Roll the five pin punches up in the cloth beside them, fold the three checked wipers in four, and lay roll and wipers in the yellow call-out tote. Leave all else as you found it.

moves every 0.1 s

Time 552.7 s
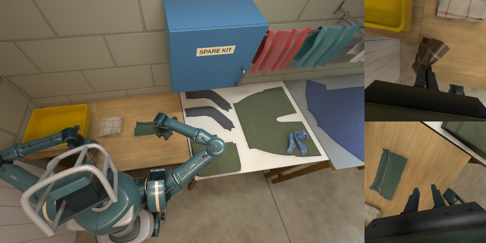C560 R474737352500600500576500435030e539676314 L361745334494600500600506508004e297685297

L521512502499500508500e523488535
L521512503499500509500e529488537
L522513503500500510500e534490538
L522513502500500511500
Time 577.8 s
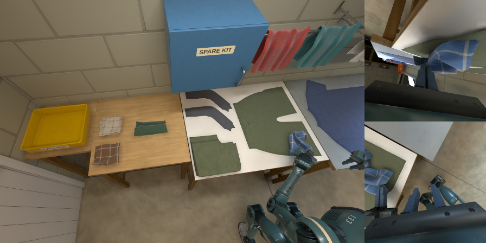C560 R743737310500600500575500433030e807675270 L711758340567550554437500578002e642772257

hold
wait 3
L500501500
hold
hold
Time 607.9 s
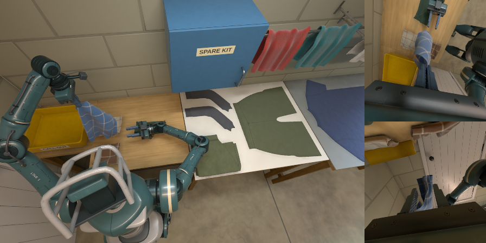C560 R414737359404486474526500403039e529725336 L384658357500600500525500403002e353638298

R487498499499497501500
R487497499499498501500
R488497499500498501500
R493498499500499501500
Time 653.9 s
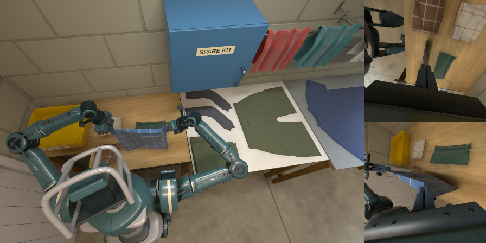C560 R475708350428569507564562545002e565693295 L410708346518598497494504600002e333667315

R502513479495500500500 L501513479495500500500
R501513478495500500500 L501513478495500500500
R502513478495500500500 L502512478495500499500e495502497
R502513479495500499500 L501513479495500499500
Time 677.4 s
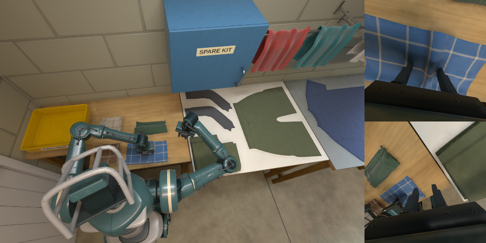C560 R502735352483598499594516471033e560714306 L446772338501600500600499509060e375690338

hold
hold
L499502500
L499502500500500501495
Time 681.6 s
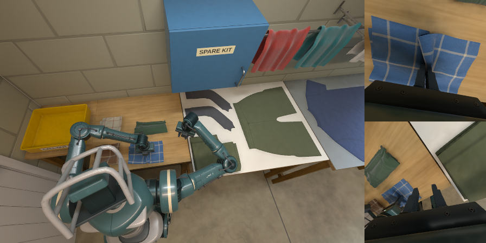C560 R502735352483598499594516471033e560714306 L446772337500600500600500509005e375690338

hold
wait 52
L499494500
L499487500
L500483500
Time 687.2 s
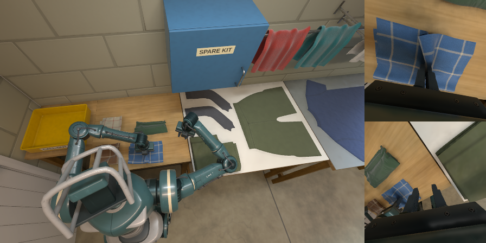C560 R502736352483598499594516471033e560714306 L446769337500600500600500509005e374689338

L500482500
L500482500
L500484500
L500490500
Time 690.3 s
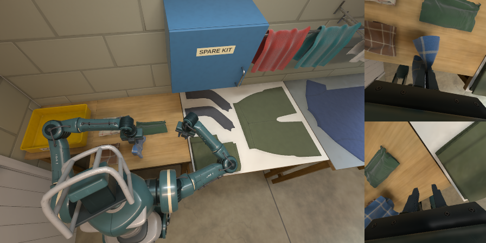C560 R503736352483598499594516471033e560714305 L437727340500600499600500509005e362669330

B496519468
B495526456
B494529451
B494529451
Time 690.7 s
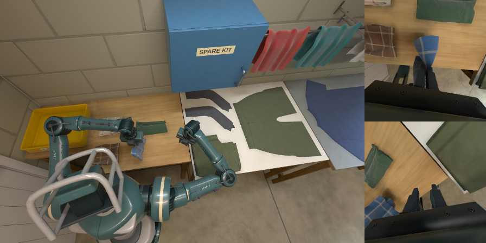C560 R504735340483598502590516459033e555714286 L437727336500600499600500497005e361669336

B495526456
B496521464
L500500500 B498513478
hold
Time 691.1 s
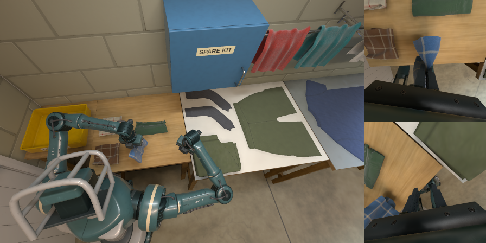C560 R503735330483598503585516450033e549714270 L437727333500600500599500486005e361669341

hold
hold
hold
hold
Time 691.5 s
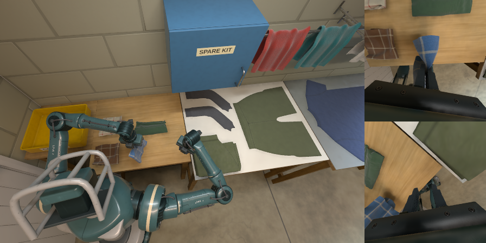C560 R504736330483598503585516450033e549714271 L437727333500600500599500486005e362669341

hold
hold
hold
hold
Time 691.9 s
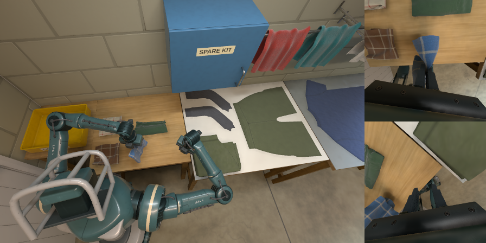C560 R504736330483598503585516450033e549714271 L437727333500600500599500486005e362669341

hold
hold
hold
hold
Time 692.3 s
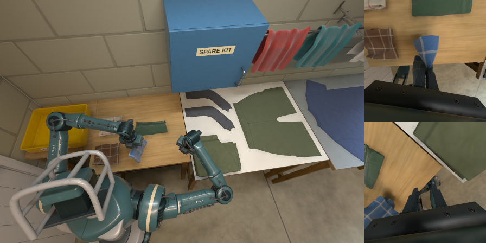C560 R504736330483598503585516450033e549714271 L437727333500600500599500486005e361669341

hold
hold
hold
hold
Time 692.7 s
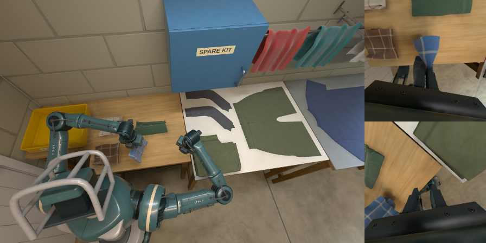C560 R504736330483598503585516450033e549714271 L437727333500600500599500486005e361669341

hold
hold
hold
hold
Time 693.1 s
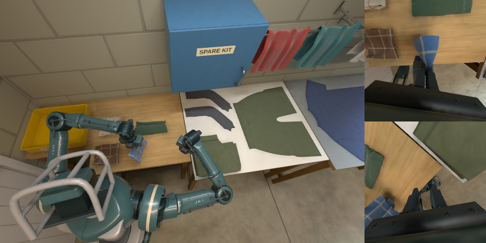C560 R504736330483598503585516450033e549714271 L437727333500600500599500486005e361669341

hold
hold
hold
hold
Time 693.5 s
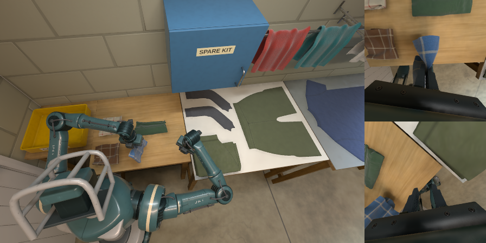C560 R504736330483598503585516450033e549714271 L437727333500600500599500486005e361669341

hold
L498499501500499500500
L485498505501494500500
L471496510502489500500
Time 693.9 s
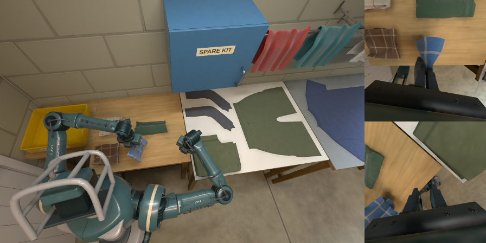C560 R504736330483598503585516450033e549714271 L432726334500600501600500492005e359669341

L464494513503487499500
L464494513503487499500
L465495512502487500500
L465495512502487500500e466497489
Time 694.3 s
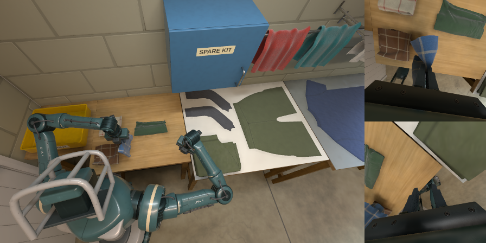C560 R504736330483598503585516450033e549714271 L417724340501600504599499512005e342668338

L464494513502487500500
L464494512502487500500
L464495512503487500500
L465494513503487500500
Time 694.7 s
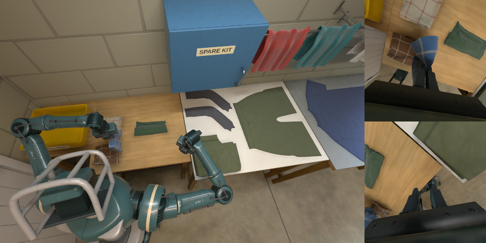C560 R504736330483598503585516450033e549714271 L401721346500600508595497531005e327669333

L465494512502486500500
L465494512502487500500
L465495513502487500500e475504482
L464495513502487501500
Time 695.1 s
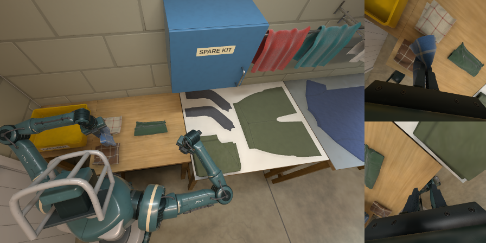C560 R504736330483598503585516450033e549714271 L385719352499599511587496550005e315671325

L464494512503487500500
L464494512503487500500
L464496513503487499500
L464499513503488498500
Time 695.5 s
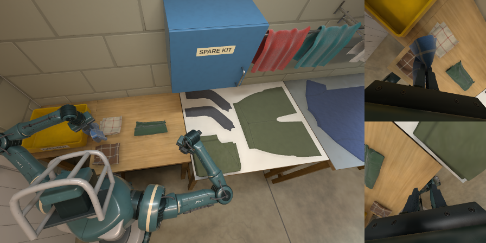C560 R504736330483598503585516450033e549714271 L369717358498599515575492566005e305676318

L464500514503489498500
L464499514503489499500
L464499514503489498500e485510482
L465500513503489498500
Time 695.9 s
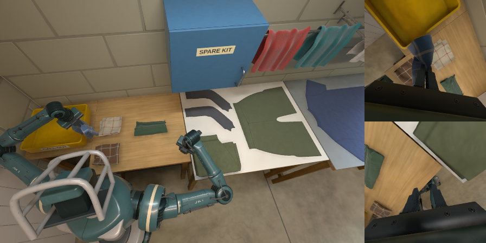C560 R504736330483598503585516450033e549714271 L353716364498598519563487577005e297682310

L465499513504489498500
L465499513504489498500
L464499514503489498500
L464499514503489498500
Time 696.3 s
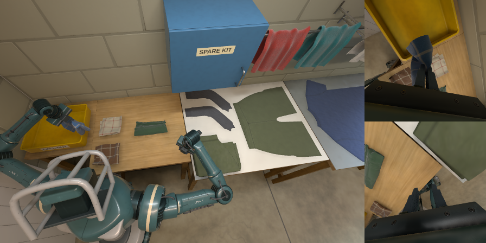C560 R504735330483598503585516450033e549714271 L339716370498597523550481584005e292687304

L464499514504489498500
L464499513504489498500
L464500513503489498500
L465500514503489498500
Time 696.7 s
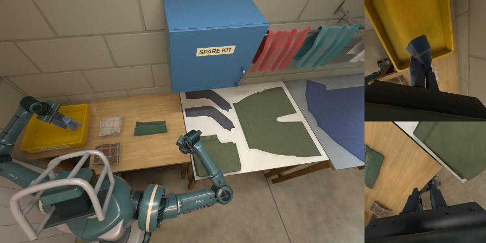C560 R504735330483598503585516450033e549714271 L321716376497596528533475591005e290691300

L464499514503489498500
L465499514503489498500e498501495
L466500515503490498500e499499497
L468501517503492498500e500500499
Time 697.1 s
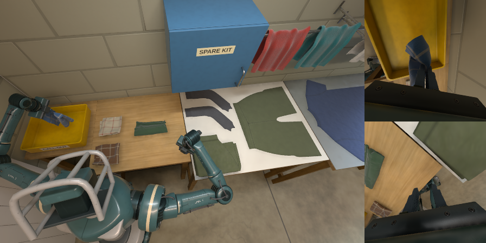C560 R504735330483598503585516450033e549714271 L306716383496595531517470594005e289691298

L469502518503493498500e501500502
L469502518503493498500e502499504
L470501518503493498500e503498505
L470501518503494498500e504496508
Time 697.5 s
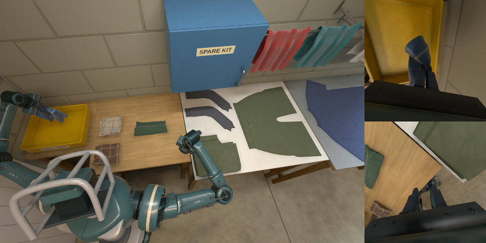C560 R504736330483599503585516450033e549714271 L292717391496594535506466594005e290691301

L470501518503494498500
L469502518503493498500
L469502518503493498500
L469502518503493498500
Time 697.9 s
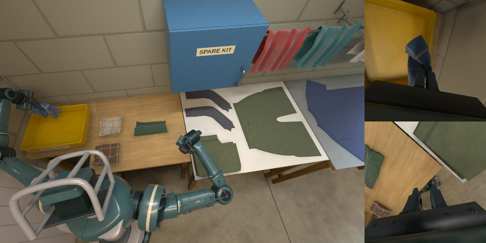C560 R504736330483598503585516450033e549714271 L278717399496593538495462592005e293689306

L469501518503493498500
L471502517503493498500
L481507513
L490511509
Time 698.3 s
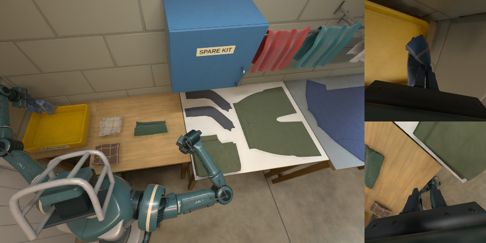C560 R504736330483598503585516450033e549714271 L268719405495592540488460591005e299687315

L495513507
L495513507
L497508504
hold
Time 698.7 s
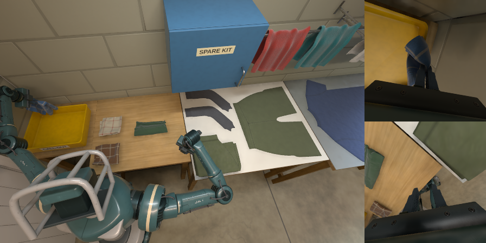C560 R504736330483598503585516450033e549714271 L266724407495592540488460591005e301689319

hold
hold
hold
hold
